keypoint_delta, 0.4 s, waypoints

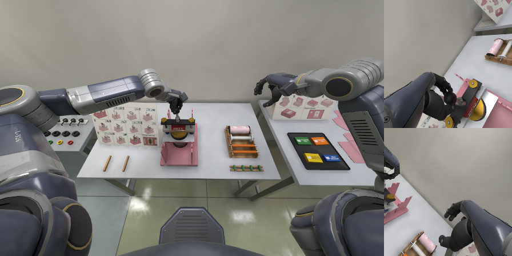R 270 319 393, -7 97 25, -25 -26 93, 43, tips 14 18 125, 24 75 125, 6 76 125, -10 40 66, -21 39 60. L -77 443 460, -3 100 1, -40 -1 -91, 23, tips 16 -28 124, 24 -66 125, 6 -66 125, -10 -40 61, -21 -39 55. Base. Head 0 52. Camera 1511, 0 79 61, 100 0 0

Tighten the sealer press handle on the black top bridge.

R500500500501501496499498504t500500500i500501500m500500500r500500500l500500500 L497501499498499530512499480t502471489i498515495m500514495r500499496l500499497 B500500500 E499500
